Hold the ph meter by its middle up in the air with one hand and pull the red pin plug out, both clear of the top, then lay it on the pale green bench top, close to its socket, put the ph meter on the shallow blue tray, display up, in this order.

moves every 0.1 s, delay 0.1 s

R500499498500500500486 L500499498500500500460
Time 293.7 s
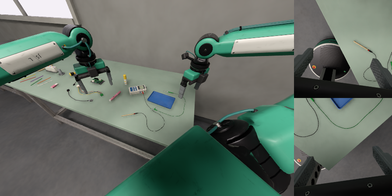C544 R553583346500600500583500555110e631510298 L442577347501600500583499555110e384535274

R494501503500498500500 L503500500502500500460
R486503511500494500500 L508502503506501499460
R478507519500491500500 L512505507509501498460
R471509524500488500500e486520550 L514506508510502497460
R468509526501487500500e482523552 L515506508511502497478
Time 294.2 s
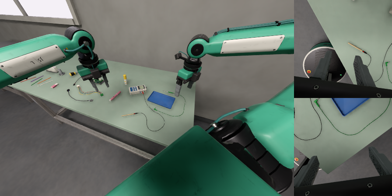C544 R547585352500600500578500563096e629513307 L446578349502600509584493554031e384536274

R469509527501486500500 L515505508511501497500
R469509527500486501500 L515504507511501498500
R466509528500486501500 L516504506512502498500
R462510531501484501500 L517505508513502497500
R459511534501483500500 L518506509513502497500
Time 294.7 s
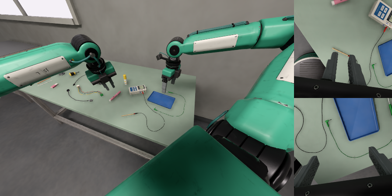C544 R529591367500600499559500581096e614514329 L454581354507595529585479549020e383539274

R459512535501483501500 L518506510513502497500
R460512534501483501500 L518506510513502497500
R460511534500483501500 L519505509513502497500
R459511534501483501500 L519505508514502497500
R459512535501482501500 L518505509514502497500
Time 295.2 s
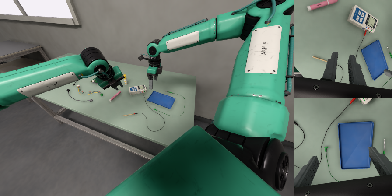C545 R509598385500600499532501595096e589509345 L464585359513586550585464539020e383544275

R460512535501482500500 L518505509513502497500
R460512534501483500500 L518505509513502497500
R460515534501482501500 L517504507512501497500
R461517532501482501500 L514503505510501498500
R468522527501483501500 L509501503506501499500
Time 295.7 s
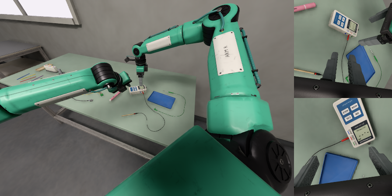C545 R488606404500600499500501600096e565516356 L473588364519572567583452528020e385550277

R475527520501484500500
R486528511501487500500
R494525504501490500500
R499515500501494501500 L500499498501500500500
R500505499 L500499498
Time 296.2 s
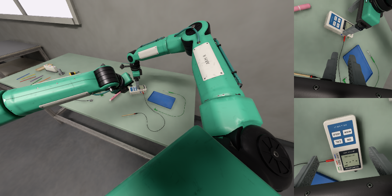C545 R479620411500600499477501597096e551527362 L475588365520569569583451525020e385551277

hold
R499499498501500500500
hold
hold
R500498499
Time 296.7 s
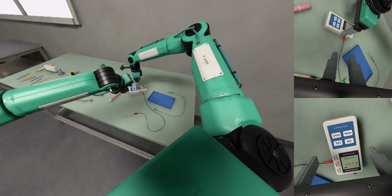C545 R479621411500600500476500597096e551528363 L475588365520569570583451525020e385552277

R500497498 L500498498
R500496498 L500498497
R500497498
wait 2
L499498499
R500498498
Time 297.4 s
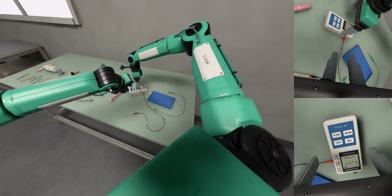C545 R479620411500600500476500597096e551528362 L475588365520569570583451525020e385552277

Re497504500 L500498498e500501500
Re497507499 Le501504500
Re498510498 Le501506500
Re499511498 Le501507500
R500498499e499512498 Le501508499
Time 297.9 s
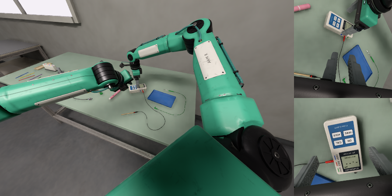C545 R479615411500600500476500597096e551524362 L475583365520569570583451525020e385548277

Re499513498 L500498499e501510499
Re499515498 Le501511499
Re499515498 Le501511499
Re499515498 Le502511499
Re499515498 Le502511499
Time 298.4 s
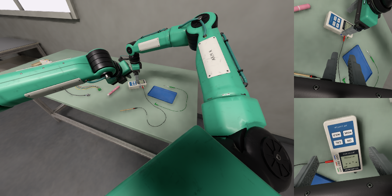C545 R479605411500600500476500597096e553520360 L475573365520569570583451525020e386542276

Re498515498 Le502511499
Re498514498 Le502510499
Re497513498 Le502510499
R500499499e497511499 Le501509500
Re497510500 Le501507500
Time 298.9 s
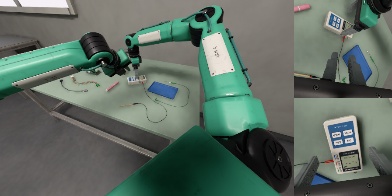C545 R479595411500600500476500597096e554516358 L475562365520569570583451525020e387536276

hold
R500500498 L500500498
hold
hold
hold
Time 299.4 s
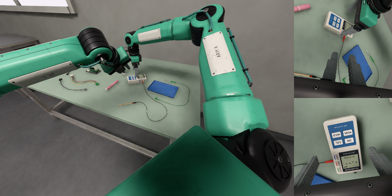C545 R479593411500600500476500597096e554516358 L475561365520569570583451525020e387536276

R499511500
R499523502500499499500
R499531502
R499531501
R500525499
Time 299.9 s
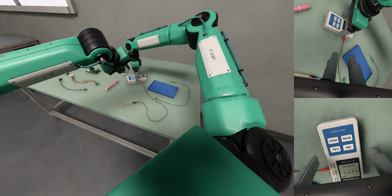C545 R479601412501600500475500597096e552520360 L475561365520569570583451525020e387536276

R501517498
R500508499
hold
hold
hold
R500499498500500500460
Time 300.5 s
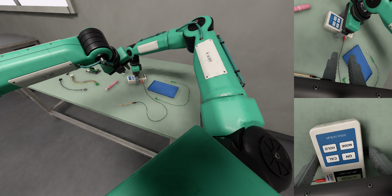C545 R479610413501600500475500597096e551524361 L475561365520569570583451525020e387536276

R500499498500500500460
R500499499500500500460
R500499499500500500460
R500499499500500500490
R500499499500500500490
R500492498500500500490 L501500500501500499500
R501481498 L504501501503500499500
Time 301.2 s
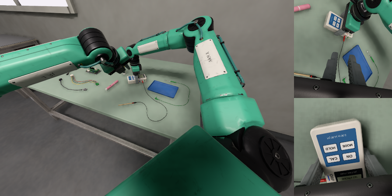C545 R479610413501600500475500597070e551524361 L475561365520569570583451525020e387536276

R502470497499501503500 L506502503505501499500
R503465495498503506500 L509502504507501499500
R504467494497505510500 L510502505508501498500
R504473494495507514500 L511503505509501498500
R504479494494508516500 L511505506509501498500
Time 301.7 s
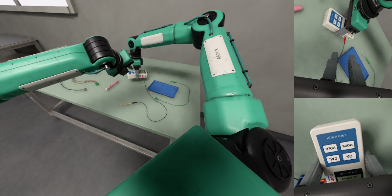C545 R480597411492600497479501598070e559519359 L478562367522561576582447519020e388539277

R503482494494509517500 L511505507509501498500
R502483494494509517500 L511506508508501498500
R503484494494509517500 L511508510508501498500
R503485494495508516500 L510509512506501499500
R503485495495508516500 L508511513504501499500
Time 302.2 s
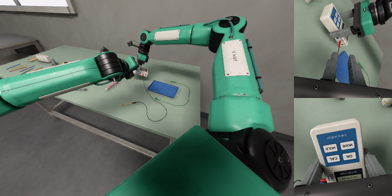C545 R482589409465593491492507599070e576524357 L484565371525550583581442510020e390546280

R503484494494508517500 L506510512503500499500
R504484495494509517500 L504510511
R504485495494509517500 L503509510
R504484495494508517500 L502508508
R504485495495508516500 L503507506
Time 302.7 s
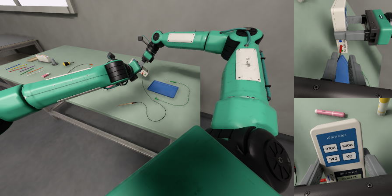C545 R483582407438578490505516599070e592531353 L487571378526545585580440507020e394552283

R504486495496507514500 L502505506
R503489496497505510500 L501503504
hold
hold
hold
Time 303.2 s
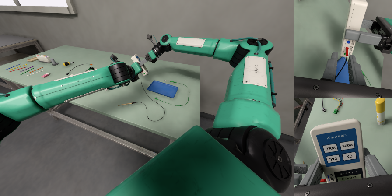C545 R485576406420559493511526596070e602538350 L488574382526545585580440507020e396554285

R500498498500500500500
hold
R500499498
hold
hold
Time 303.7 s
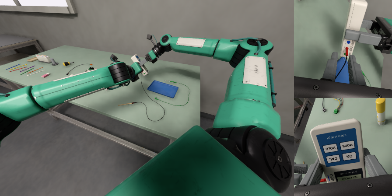C545 R485576406420559493511526596070e602538350 L488574382526545585580440507020e396554285

hold
L505501505
L510504511
R500498498 L512507515501500501500
L509507516
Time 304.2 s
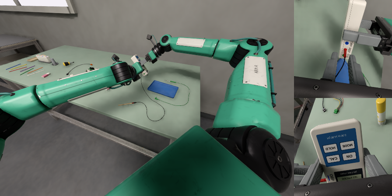C545 R485576406420560493511526596070e602538350 L490575384526545585580440507020e399555286

L506506513
L504504510
hold
L500500500
hold
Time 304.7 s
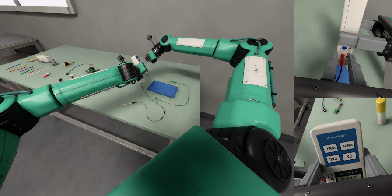C545 R485576405420560493511526596070e602538350 L494579392526544586580441506020e404556289

hold
L500498499500500500480
hold
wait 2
L500499497
L499498495
